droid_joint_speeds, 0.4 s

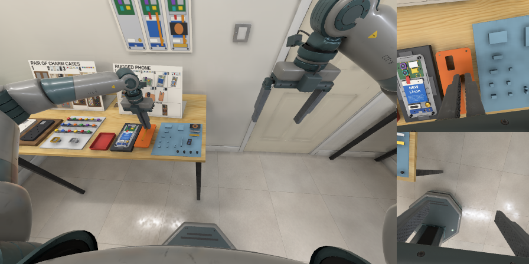R joints 91 46 -59 123 -71 115 -98, 467 -235 1088, 0 0 -100, 0 -100 0, 128. L joints 90 49 -96 101 -91 84 -128, 610 300 875, 0 0 -100, 0 -100 0, 9. Torso joints 659. Base. Camera 134 4 1381, 66 3 -75, 5 -100 0

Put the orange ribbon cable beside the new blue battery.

[0.00, 0.00, 0.00, 0.00, 0.00, 0.00, 0.00, 0.00, -0.04, 0.26, -0.05, -0.19, 0.00, -0.09, -0.44, 0.93, -0.002, 0.000, 0.000, 0.000]
